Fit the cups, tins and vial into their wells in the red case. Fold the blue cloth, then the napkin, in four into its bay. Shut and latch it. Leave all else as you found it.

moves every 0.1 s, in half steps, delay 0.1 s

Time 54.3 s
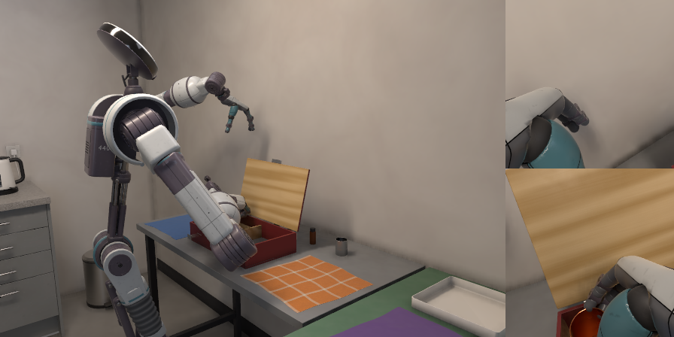C510 R474634722487569571598499519050t522522653i530592654m506593655e480618567 L483543776500600500418500443119t522514652i530370654m506370654e359516812

R500504500
R500504500
hold
R500504500
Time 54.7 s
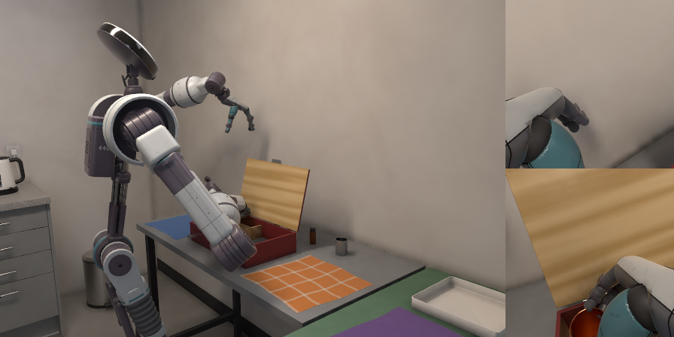C510 R474635722487569571598499519050t522522653i530592654m506593655e480618567 L483543776500600500418500443119t522514652i530370654m506370654e359516812

hold
R499504498
R499504498
R500506500
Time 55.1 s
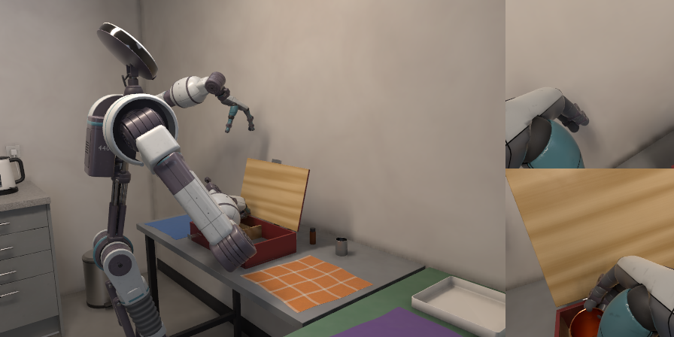C510 R474635721487569571598499519050t522522653i530592654m506593655e480618567 L483543776500600500418500443119t522514652i530370654m506370654e359516812

R500508500
R500510500
R500510500
R500510500
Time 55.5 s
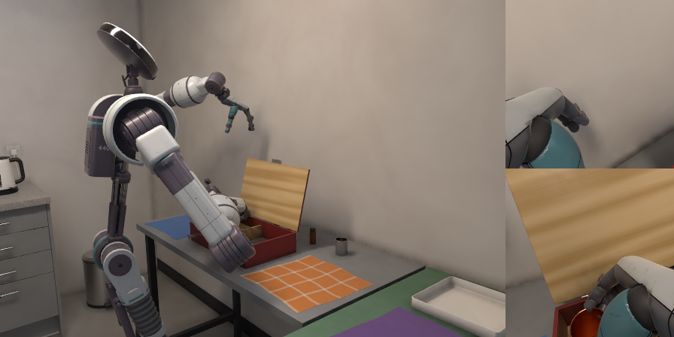C510 R474637721487569571598499519050t522522653i530592654m506593655e479619566 L483543776500600500418500443119t522514652i530370654m506370654e359516812

R500510500
R500508500e502498499
R500508500e502496499
R500508500
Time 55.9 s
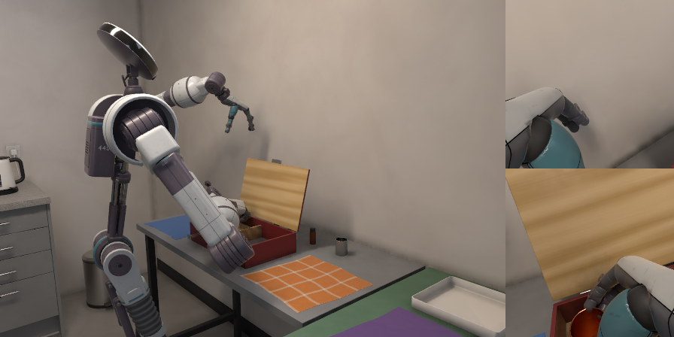C510 R474639722487569571598499519050t522522653i530592654m506593655e479618566 L483543776500600500418500443119t522514652i530370654m506370654e359516812

R499510498
hold
R500500500
hold
